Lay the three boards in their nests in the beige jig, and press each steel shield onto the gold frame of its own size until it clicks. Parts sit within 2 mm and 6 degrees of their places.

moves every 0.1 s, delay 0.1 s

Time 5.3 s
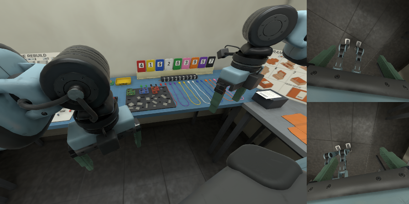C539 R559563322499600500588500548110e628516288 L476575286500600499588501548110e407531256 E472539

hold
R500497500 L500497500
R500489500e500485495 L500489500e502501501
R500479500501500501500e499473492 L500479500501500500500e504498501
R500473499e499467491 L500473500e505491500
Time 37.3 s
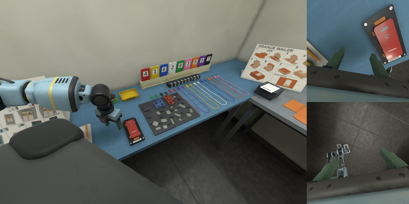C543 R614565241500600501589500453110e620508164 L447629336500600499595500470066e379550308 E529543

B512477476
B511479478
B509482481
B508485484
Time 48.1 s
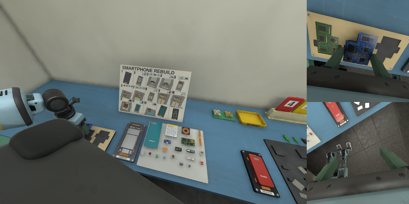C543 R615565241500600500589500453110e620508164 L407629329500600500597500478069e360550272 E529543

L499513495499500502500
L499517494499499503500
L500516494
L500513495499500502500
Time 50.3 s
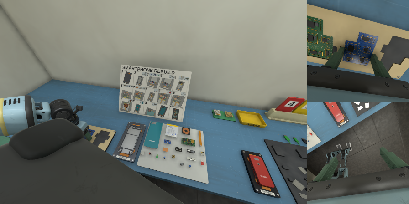C543 R615565241500600500589500453110e620508164 L407640326499600500598501479069e361550275 E529543

L500501500
hold
hold
hold
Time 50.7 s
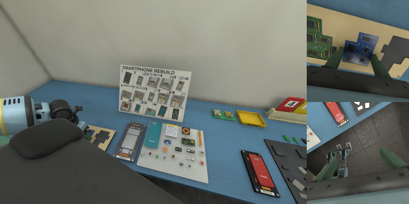C543 R615565241500600500589500453110e620508164 L407640326500600499598500479069e361550275 E529543

L500500500500500500510
L500500500500500500503
L500499500
L500496500
L500490500e498503493
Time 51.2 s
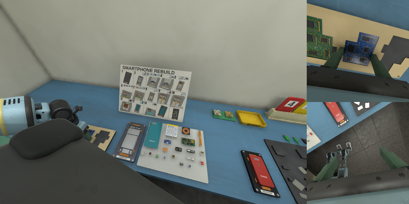C543 R615565241500600500589500453110e620508164 L407640326500600499598500479071e361550275 E529543

L500482500
L500476499
L499476499
L499482500
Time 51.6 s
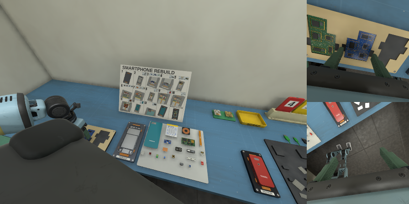C543 R615565241500600500589500453110e620508164 L407633326500600499598500479072e360550272 E529543

L500492500
L500498500
hold
hold
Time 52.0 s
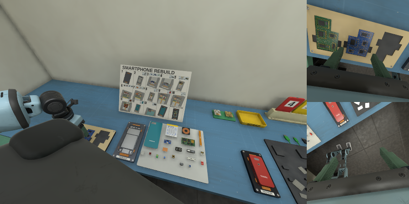C543 R615565241500600500589500453110e620508164 L407629326500600499598500479072e360550270 E529543

B500499499
B501497497
B503494494
B504491491
B505488488
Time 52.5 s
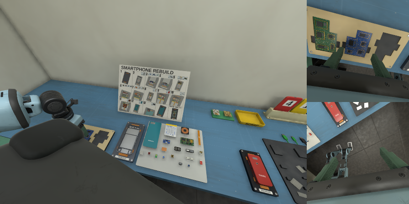C543 R615565241500600500588500453110e620508164 L407629326500600499598500479072e360550270 E529543

B506485485
B507483482
B508480479
B509477476
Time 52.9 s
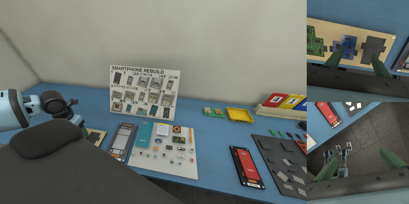C543 R615565241500600500588500453110e620508164 L407629326500600499598500479072e360550270 E529543

B510474474
B511472472
B512470470
B512468467
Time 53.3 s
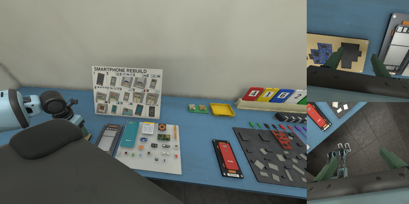C543 R615565241500600500588500453110e620508164 L407629326500600499598500479072e360550270 E529543

B513466465
B514465464
B514464462
B514462461
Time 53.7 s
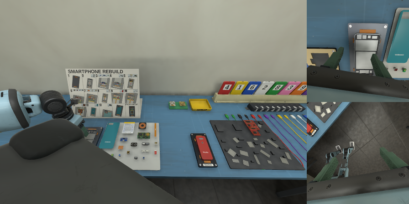C543 R615565241500600501589500453110e620508164 L407629326500600499598500479072e360550270 E529543

B515461460
B515460460
B515460459
B515460459
